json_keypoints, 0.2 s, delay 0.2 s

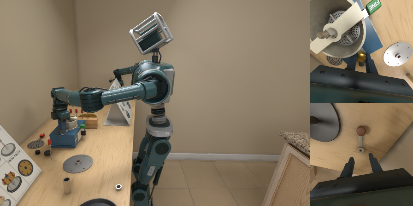R 297 -738 69, -15 -10 -98, 58 -82 0, 44. L 522 190 104, 0 1 -100, -68 73 1, 25. Base. Camera 138 1088 606, -11 -94 -33, -99 9 8
{"right": {"points": [314.1, -725.7, 186.6, 278.2, -711.9, 68.6, 315.0, -763.8, 68.5]}, "left": {"points": [521.3, 188.7, 224.3, 506.7, 206.6, 104.5, 537.1, 174.0, 104.2]}, "base": [0.0, 0.0, 0.000]}

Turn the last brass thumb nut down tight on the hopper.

{"right": {"points": [314.3, -726.0, 186.4, 278.4, -712.1, 68.3, 315.1, -764.0, 68.2]}, "left": {"points": [522.0, 187.7, 224.3, 502.2, 210.3, 104.4, 542.2, 166.3, 104.3]}, "base": [0.0, -0.1, 0.000]}
